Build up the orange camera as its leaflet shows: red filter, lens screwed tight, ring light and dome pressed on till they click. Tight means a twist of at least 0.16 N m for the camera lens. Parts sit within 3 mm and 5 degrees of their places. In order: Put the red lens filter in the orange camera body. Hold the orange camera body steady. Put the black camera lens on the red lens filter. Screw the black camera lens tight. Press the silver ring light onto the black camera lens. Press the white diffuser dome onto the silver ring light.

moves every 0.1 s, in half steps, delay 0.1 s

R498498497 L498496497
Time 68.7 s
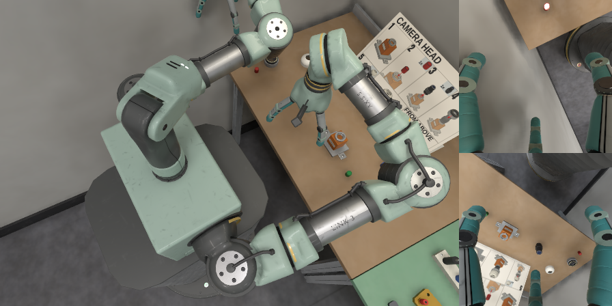C567 R547669348500600500449500586142t500418647i571541647m429541647e584630292 L495678451500600500551500414142t500582647i571459647m429459647e527646394

E492502
E471507
E441515
E408523
L500498497 E379530
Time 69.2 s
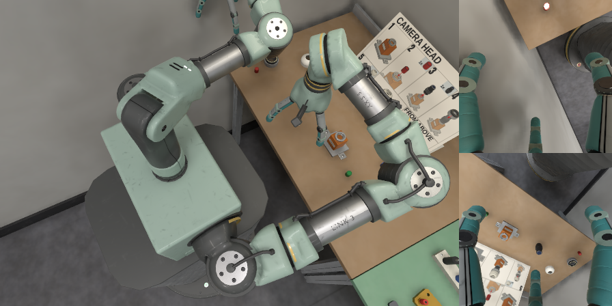C567 R547669348500600500449500586142t500418647i571541647m429541647e584630292 L495678451500600500551500414142t500582647i571459647m429459647e527646394

E357535
E345538
E344539
E353536
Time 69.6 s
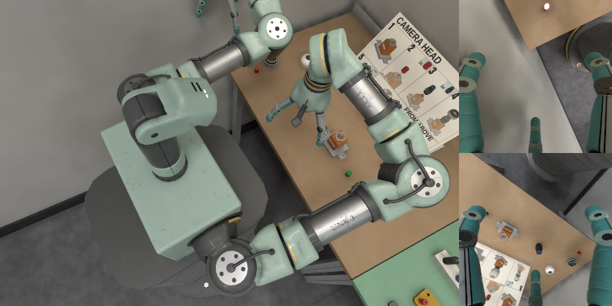C567 R547669348500600500449500586142t500418647i571541647m429541647e584630292 L495678451500600500551500414142t500582647i571459647m429459647e527646394

E373531
E401524
E436516
hold
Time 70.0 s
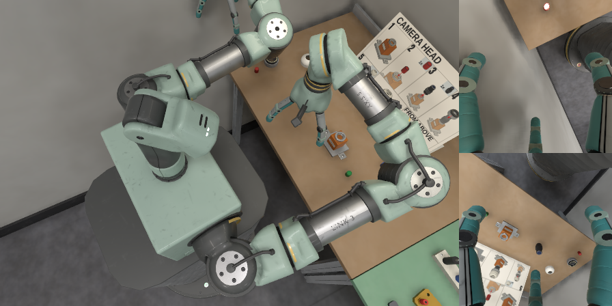C567 R547669348500600500449500586142t500418647i571541647m429541647e584630292 L495678451500600500551500414142t500582647i571459647m429459647e527646394

hold
hold
hold
hold
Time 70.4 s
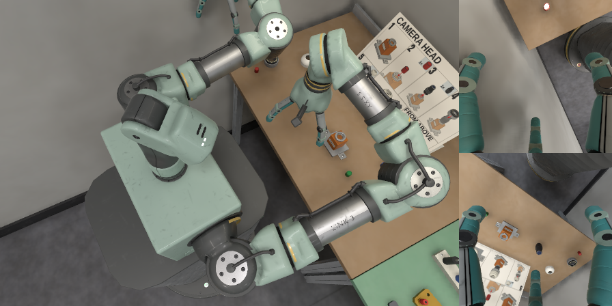C567 R547669348500600500449500586142t500418647i571541647m429541647e584630292 L495678451500600500551500414142t500582647i571459647m429459647e527646394

hold
R514506490t500501500i499499500m501499500 L512496457500502500500t500498500i498501500m502501500e521490458
R530514483t500510500i492495500m508495500 L526496419t500490500i491505500m509505500e538488422
R552524470t500512500i490494500m510494500 L532494397502506499500t500488500i490506500m510506500
R566530462t500510499i491495499m509495499 L526492403502506499500t500490500i490506500m510506500
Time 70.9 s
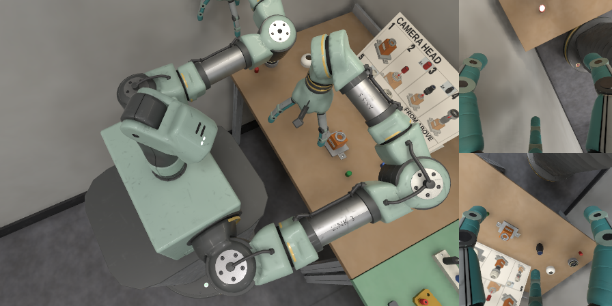C567 R550671347500600500449500586135t500425647i565537647m435537647e586632288 L498678443500600500550500413134t500575647i565463647m435463647e532644384

R577540456t500507499i491495499m509495499 L512494419500508500500t500493500i491505500m509505500
R585546456t500506500i490495500m510495500 L502496435498510501500t500494500i490506500m510505500
R593550454t500506500i489494500m511494500 L493496448498510501500t500495500i490506500m510505500
R598550450t500506500i489494500m511494500 L487496456498512501500t500494500i490506500m510506500
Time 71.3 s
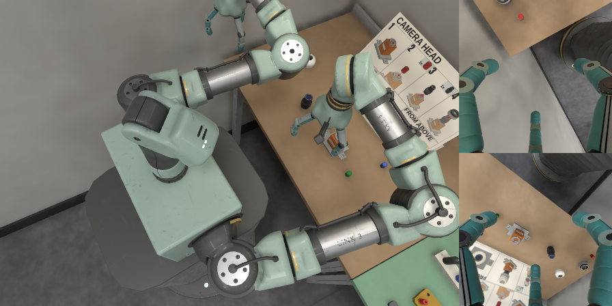C567 R565678339500600500449500586109t500435646i553531647m447531647e591637275 L501678429500600501545501411108t500565647i553470647m447469647e535643372

R603554447t500507500i490494500m510494500 L483496463500512500500t500493500i491505500m509506500
R606554444t500508500i490494500m510494500 L478496469500512500500t500492500i496502500m504503500
R606556444t500509500i490494500m510494500 L476496474500512500500t500492500i497502500m503502500
R607554446t500509500i490494500m510494500 L475496478498512501500t500495500i499500500m501500500
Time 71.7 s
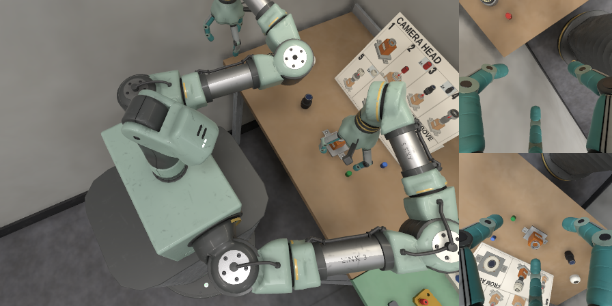C567 R584688330499600500449500586084t500444646i541524647m459524647e594643260 L498677422500600501539501408089t500556647i544475647m456475647e536641368

R605554446t500509500i490494500m510494500 L473498481498510501500t500495499i487507498m513507498
R603554447t500511500i490494500m510494500 L474498483500510500500t500500499i499501500m501501500
R598552450t500512500i490494500m510494500 L475496485500510500500t500494499i495503499m505503499
R592548452t500512500i496497500m504497500 L477496486500510500500t500498500i505497500m495497500
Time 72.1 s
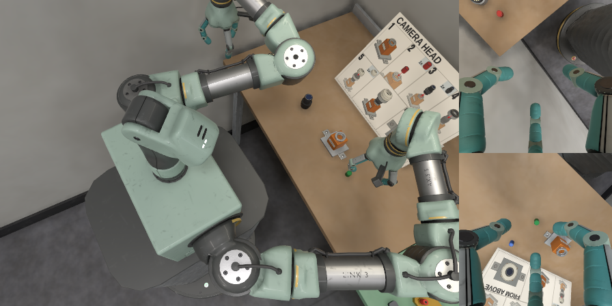C567 R603698320499600500449500586057t500457647i529516647m471516647e594648250 L494677419500600500532500405077t500551646i538478646m462478646e536639368

R583542457t500512500i496498500m504498500 L479496485500508500500i504498500m496498500
R574538461t500502500i495498499m505498499 L481498487500506500500
R562532469t500512496i481489492m519489492 L484498488500506500500
R547524476t500503500i499499500m501499500 L489498491
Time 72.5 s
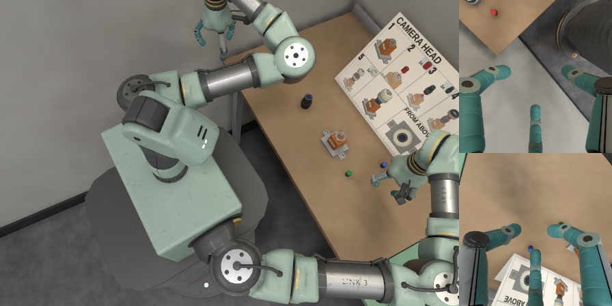C567 R618707313499600500449500586039t500468646i522513646m478513646e594651247 L491677416500600501528500404081t500549646i542476646m458476646e536637367

R527512486t500513497i489493495m511493495 L492498494500504500500
Rt500499502i509505504m491505504
hold
hold
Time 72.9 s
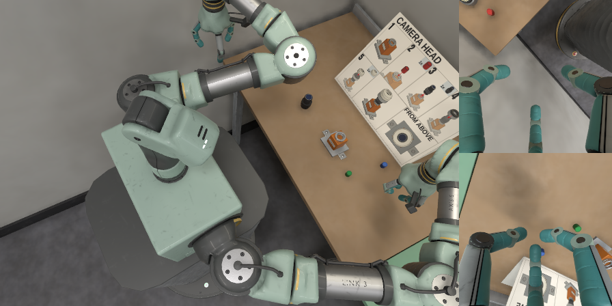C567 R623709310499600500449500586026t500476645i517509645m483509645e594652246 L490677415500600501526501403081t500549646i542476646m458476646e536637367

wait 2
Ri501501500m499501500
R494496502 L496498501
R494494502 L494498502
R494494502
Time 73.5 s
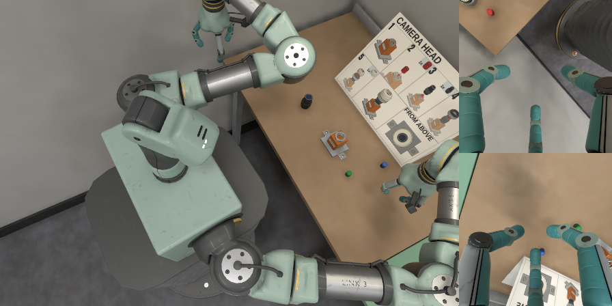C567 R623709310500600500449500586038t500473647i523514647m477514647e594652246 L490677415500600501526500403081t500549646i542476646m458476646e536637367

hold
R496496501
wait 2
B500500501
B500499506
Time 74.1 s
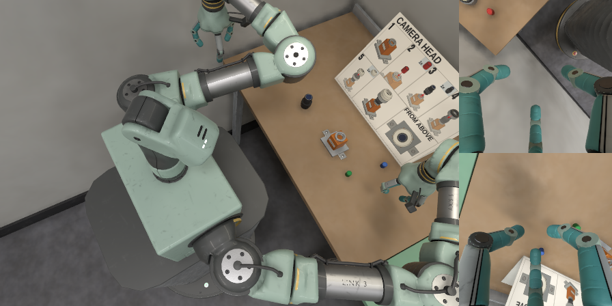C567 R623709311500600500449500586038t500473647i523514647m477514647e594652246 L490677415500600501526501403081t500549646i542476646m458476646e536637367

B500499514
B500498524
L496498501 B500497533
B500497541
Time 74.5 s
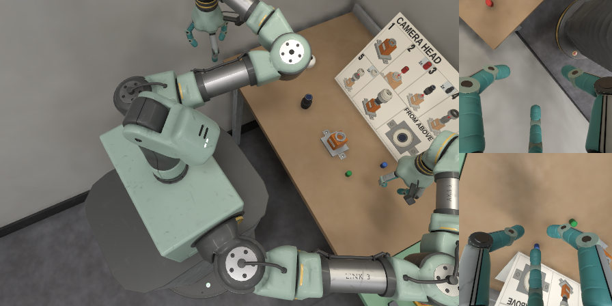C567 R622709320500600500444500583038t500473647i523514647m477514647e597652254 L483677416500600501532501405081t500549646i542476646m458476646e532637371

B499496548
B499495555
B500495562
B500495568
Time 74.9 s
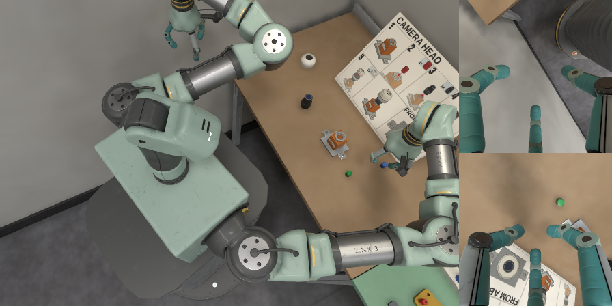C567 R617709342500600500431500573038t500473647i523514647m477514647e603652273 L465677415500600501546501411081t500549646i542476646m458476646e520636378

B500494574
B499493578
B500493581
B500493584
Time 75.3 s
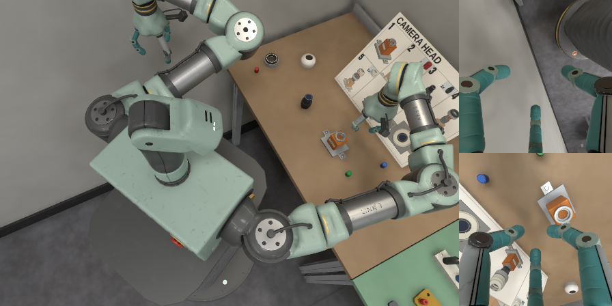C567 R605709372500600500417500556038t500473647i523514647m477514647e606652301 L440677410500600500565500424081t500549646i542476646m458476646e502636386

B500493586
B499493586
B499493585
B500493585
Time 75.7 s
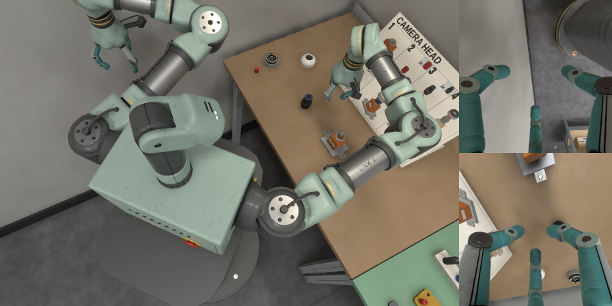C567 R584709402500600500406500534038t500473647i523514647m477514647e602652333 L414677397500600500581500442081t500549646i542476646m458476646e480636389

B500493583
B500494579
B500494575
B500494570
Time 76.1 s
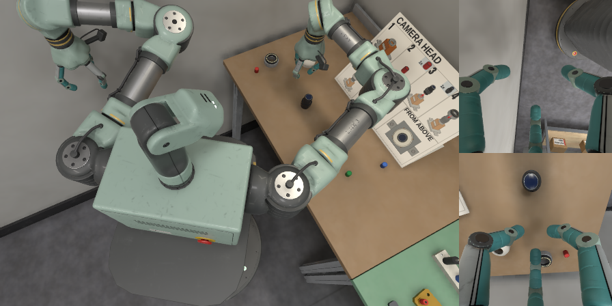C567 R558709424500600500401500511038t500473647i523514647m477514647e592652362 L394677380500600501593500462081t500549646i542476646m458476646e460636388

B499494565
B499495559
B500496552
B500497544
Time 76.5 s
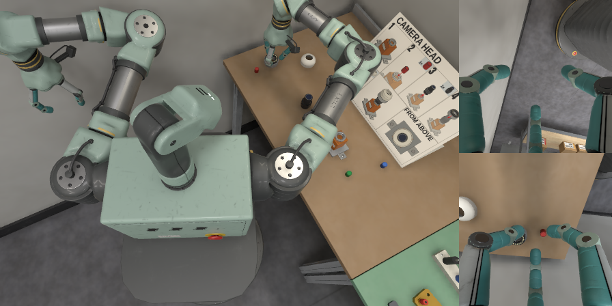C567 R535709435500600500400500493038t500473647i523514647m477514647e580652381 L382677364500600501598500479081t500549646i542476646m458476646e445636384

B500497536
B500498527
B500498518
B499499509
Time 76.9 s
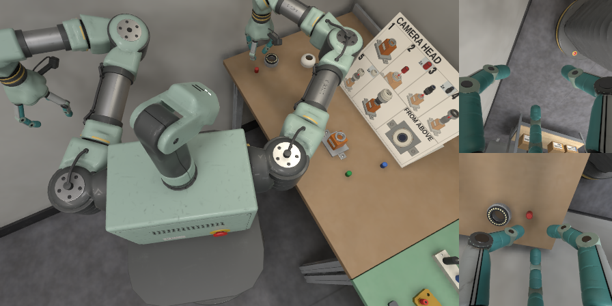C567 R524709440500600500401500485038t500473647i523514647m477514647e572652389 L376677356500600500599500487081t500549646i542476646m458476646e439636381

hold
hold
hold
hold
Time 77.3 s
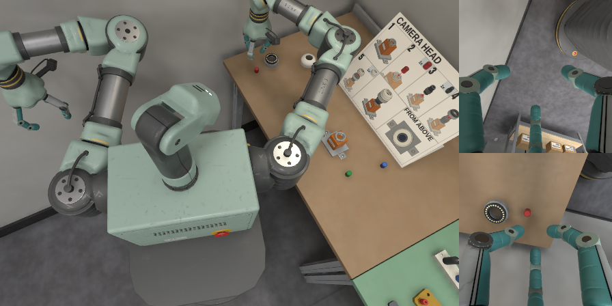C567 R523709440500600500401500484038t500473647i523514647m477514647e572652389 L377677355500600500599501488081t500549646i542476646m458476646e438636380

R503518500500506500500
R510538503500514500500
R516560508500522500500
R517566509502526499500
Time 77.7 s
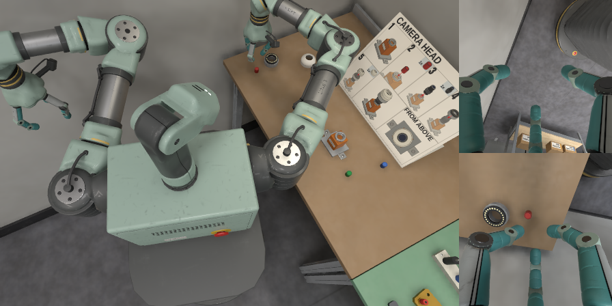C567 R525715441500600500400500491038t500473647i523514647m477514647e573655389 L376677355500600500599500488081t500549646i542476646m458476646e438637380

R517566509502524499500
R515558506502520499500
R508536504500514500500
hold
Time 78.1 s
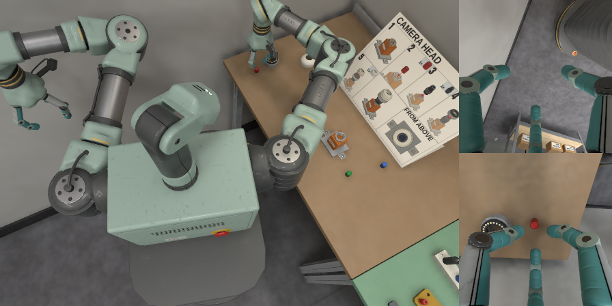C567 R528726443500600500400500505038t500473647i523514647m477514647e573662388 L377677355500600500599500488081t500549646i542476646m458476646e438636380

R499500498
hold
hold
R500514497t500505500i495497500m505497500
R500534497
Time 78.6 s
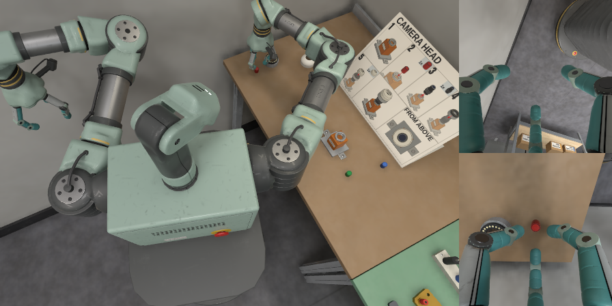C567 R528727443500600500400500505036t500474647i523513647m477513647e572663388 L376677355500600500599500488081t500549646i542476646m458476646e438636380

R499546496501500502500t500505500i495497500m505497500
R499544498t500505500i495497500m505497500
R498532497t500505500i495497500m505497500
R499520498t500505500i495497500m505497500
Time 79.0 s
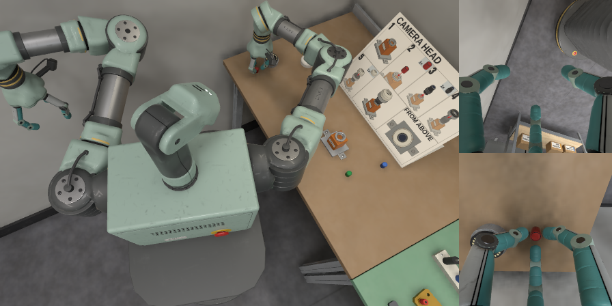C567 R528735443500600500400500506022t500481647i516509647m484509647e572668388 L377677355500600500599500488081t500549646i542476646m458476646e438636380

Rt500505500i495497500m505497500
Rt500505500i495497500m505497500
Rt500501500i497498499m502498499
Rt500504498i493496496m507496496
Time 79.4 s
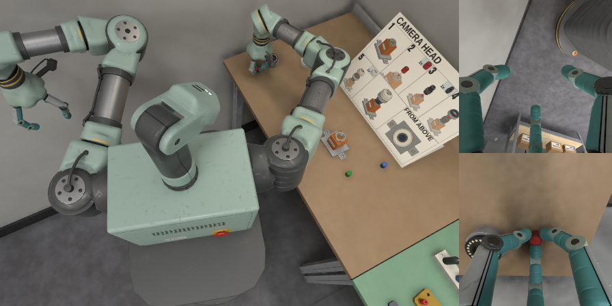C567 R528736443500600500400499505015t500484648i513508648m487508648e572668388 L376677355500600500599500488081t500549646i542476646m458476646e438636380

Rt500508495i488493493m511494493
Rt500511494i487493492m513493492
Rt500510495
R498494497
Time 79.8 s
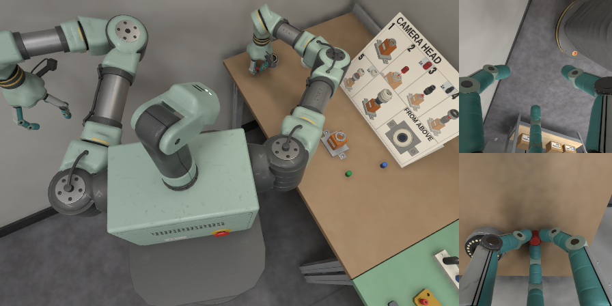C567 R528736443500600500400500505013t500485646i512507647m488507646e572669388 L376677355500600500599500488081t500549646i542476646m458476646e438636380

R498486497i488493493
R501474494502498499500
R512456483502490499500
R524442466500482500500
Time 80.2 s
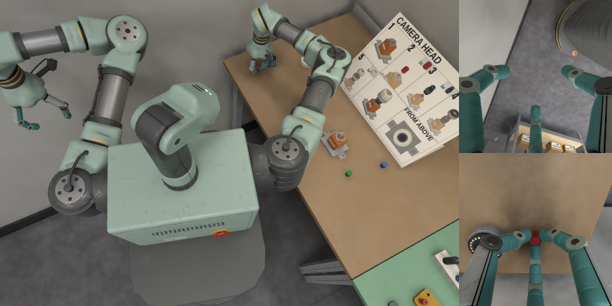C567 R528733442500600501400500504013t500485646i512507647m488507646e573666387 L376677355500600500599500488081t500549646i542476646m458476646e438636380

R539438446500472500500
R551440432500464500500
R562448421499460498500
R567456414499456498500
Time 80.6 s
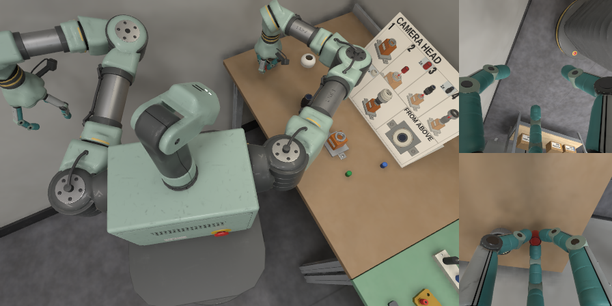C567 R537723432500600501401500484013t500485646i512507647m488507646e586660380 L377677355500600500599500488081t500549646i542476646m458476646e438636380

R572462407497456500500
R577468401497454500500
R580470398498454501500
R582474394500454500500
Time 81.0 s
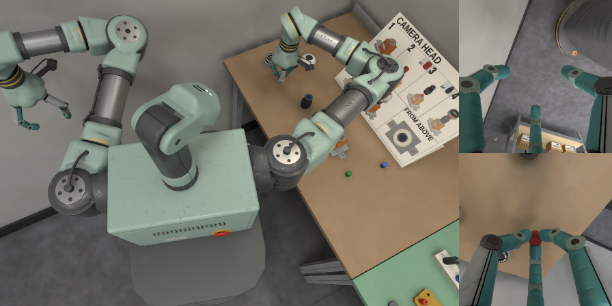C567 R551717415500600500410500457013t500485646i512507647m488507646e601655365 L377677355500600500599500488081t500549646i542476646m458476646e438637380

R582476394500456500500
R581480393499456498500
R582482394499456498500
R582484394499454498500
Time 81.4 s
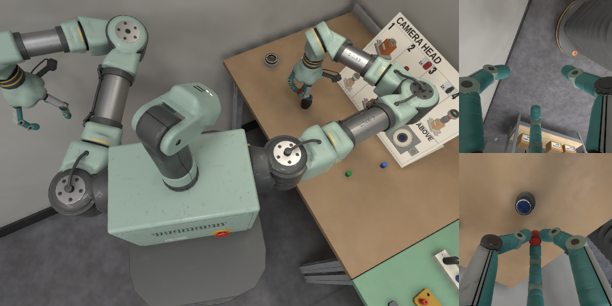C567 R566714396500600501425501434013t500485646i512507647m488507646e614653344 L377677355500600500599500488081t500549646i542476646m458476646e438637380

R581484396499454498500
R579486397499454498500
R576488402499456498500
R572490407498456501500
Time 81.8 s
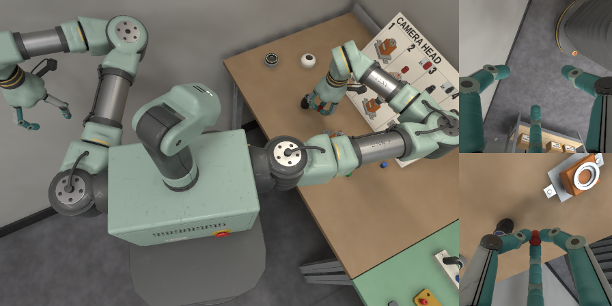C567 R581712378500600501446501416013t500485646i512507647m488507646e620652320 L377677355500600500599500488081t500549646i542476646m458476646e438637380

R566492415500456500500i488492493e508498384
R561492422500458500500e498498394
R550494435499464498500e496498417
R540494448499470498500
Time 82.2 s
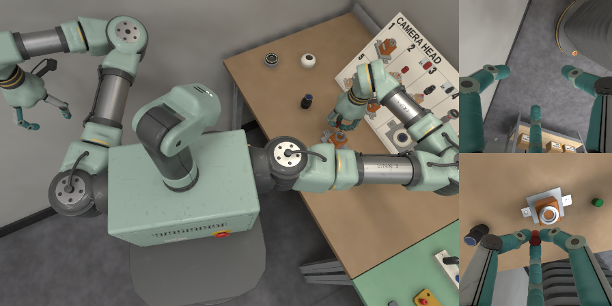C567 R592711364500600501469501405013t500485646i512507647m488507646e621651300 L376677355500600500599500488081t500549646i542476646m458476646e438637380

R524496469
hold
R499496496500498500500
hold
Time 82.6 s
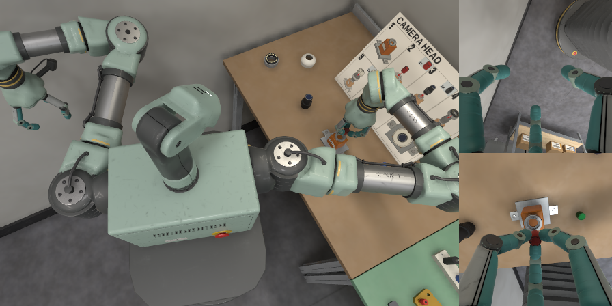C567 R595711361500600500477500403013t500485646i512507647m488507646e620650295 L376677355500600500599500488081t500549646i542476646m458476646e438637380

hold
R498516501
R499536506500500497500
R499546506
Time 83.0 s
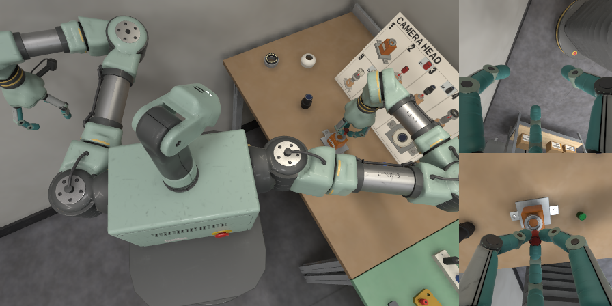C567 R595713361500600500477500403013t500485646i512507647m488507646e620651296 L376677355500600500599500488081t500549646i542476646m458476646e438637380

R500540503
R499530498
R498520497
R498512497
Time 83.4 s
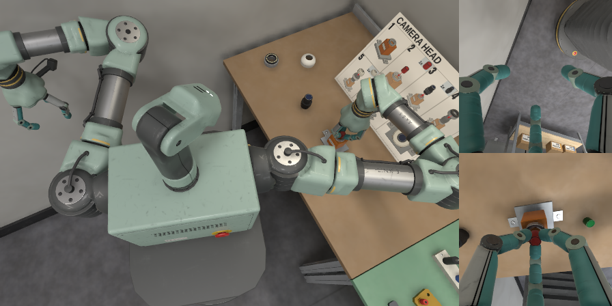C567 R595720362501600500477500403013t500485646i512507647m488507646e621651297 L377677355500600500599501488081t500549646i542476646m458476646e438637380

R499506498
hold
hold
Rt500507497i491494495m509495496
R499500498500500503500t500502499i497498499m503498499
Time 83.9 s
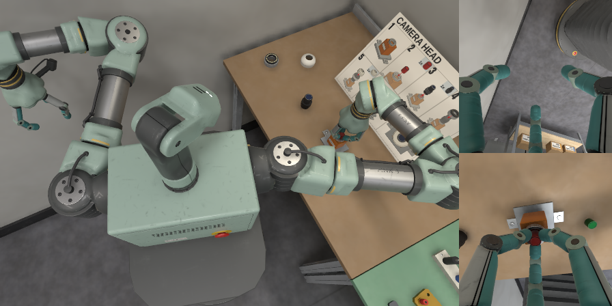C567 R595721362501600500477501403013t500485646i512507646m488507646e621651297 L376677355500600500599500488081t500549646i542476646m458476646e438637380

Rt500499500i501500500m499500500
Rt500498500i502501500m498501500
Rt500497500i503502500m497502500
Rt500496499i504502500m496503500
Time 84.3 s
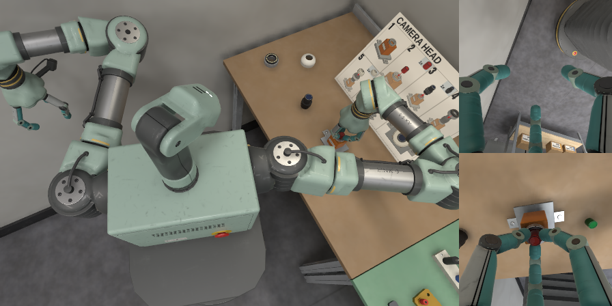C567 R595721362500600500477500403016t500482647i513507646m487507646e621651297 L376677355500600500599501488081t500549646i542476646m458476646e438637380

R498492497t500488500i514508501m487508501
R498482497t500481500i523513500m477514500
R499468496t500486500i521512500m479512500
R497456500500498500500i509505500m491506500e499500506
